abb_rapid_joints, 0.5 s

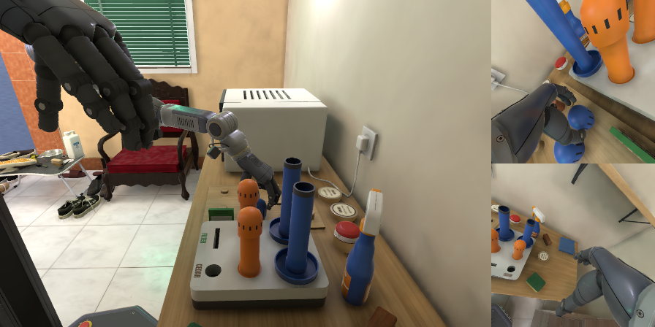R joints 85 104 -35 137 104 -110 81, 290 -270 413, 0 0 -100, 90 -44 0, 96, tips 15 -12 123, 21 106 124, 4 106 125, -13 107 122, -28 104 102. L joints 38 49 -84 82 43 -52 8, 543 76 69, 0 0 -100, -82 57 0, 60, tips 15 -10 124, 23 -84 125, 6 -85 125, -10 -40 66, -21 -39 60. Torso joints 568. Base. Camera 384 -543 488, 18 89 -43, 98 -20 0
T_ROB_R: MoveAbsJ [85.4,103.9,-34.6,137.0,103.9,-110.4,81.2], vmax, fine, tool0;
T_ROB_R: g_MoveTo 96.0;
T_ROB_R: Set_thumb [14.9,-12.1,123.0];
T_ROB_R: Set_index [21.1,105.7,124.2];
T_ROB_R: Set_middle [3.9,106.3,125.3];
T_ROB_R: Set_ring [-12.5,106.7,121.6];
T_ROB_R: Set_little [-28.2,104.4,102.2];
T_ROB_L: MoveAbsJ [38.4,48.6,-84.1,81.9,43.3,-52.3,8.4], vmax, fine, tool0;
T_ROB_L: g_MoveTo 59.6;
T_ROB_L: Set_thumb [15.3,-9.6,124.1];
T_ROB_L: Set_index [23.4,-83.7,125.4];
T_ROB_L: Set_middle [6.0,-84.7,125.4];
T_ROB_L: Set_ring [-9.7,-40.4,65.9];
T_ROB_L: Set_little [-21.1,-38.8,59.7];
Set_torso [568.1];
Set_base [0.0,0.0,0.0];

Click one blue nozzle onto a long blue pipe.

T_ROB_R: MoveAbsJ [85.4,104.0,-34.8,136.9,103.8,-110.4,81.2], vmax, fine, tool0;
T_ROB_R: Set_thumb [14.9,-12.0,123.1];
T_ROB_R: Set_ring [-12.6,106.7,121.6];
T_ROB_L: MoveAbsJ [38.2,46.6,-84.8,79.3,42.3,-49.5,7.1], vmax, fine, tool0;
T_ROB_L: g_MoveTo 32.0;
T_ROB_L: Set_thumb [16.6,-37.8,119.5];
T_ROB_L: Set_index [22.9,-67.8,123.8];
T_ROB_L: Set_middle [6.0,-68.4,122.9];
T_ROB_L: Set_ring [-9.7,-40.4,63.9];
T_ROB_L: Set_little [-21.1,-38.8,57.7];
